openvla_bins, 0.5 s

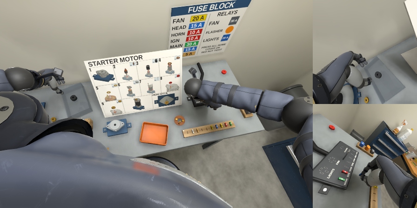R 261 2 715, 9 45 89, 99 -11 -4, 0, tips 15 40 123, 18 54 125, 6 45 62, -10 43 56, -22 41 51. L -440 -80 656, 0 45 89, 32 85 -43, 44, tips 15 -17 124, 23 -77 125, 6 -76 125, -10 -40 66, -21 -39 60. Base. Head 23 63. Camera 709, 0 -45 -89

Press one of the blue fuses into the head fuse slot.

132 93 157 128 128 128 0 128 128 128 128 128 128 128 128 128 128 128 128 128 128 128 128 128 128 128 128 128 118 128 128 128 128 128 128 128 128 128 128 128 128 128 128 128 128 128 128 128 128
